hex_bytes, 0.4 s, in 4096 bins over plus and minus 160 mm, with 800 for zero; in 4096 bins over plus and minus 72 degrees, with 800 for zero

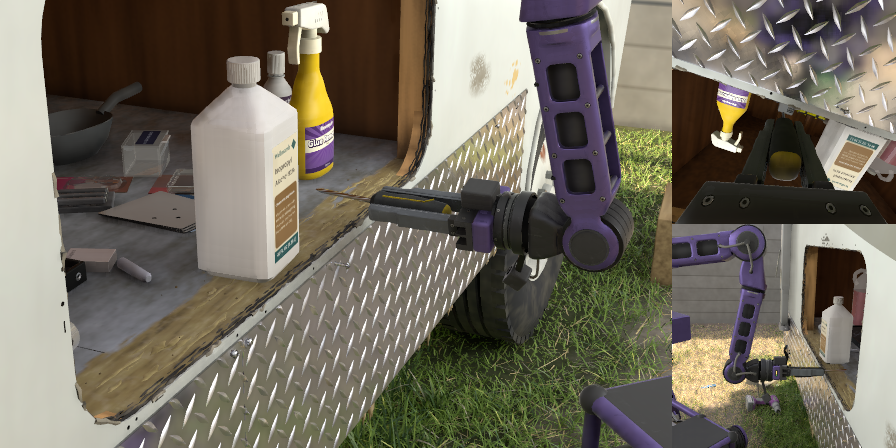R 58 433 1141, -90 3 43, -42 24 -88, 28. Camera 461, 0 37 93, 100 0 0

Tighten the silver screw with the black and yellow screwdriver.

80B8195377ED7E76F2FFF
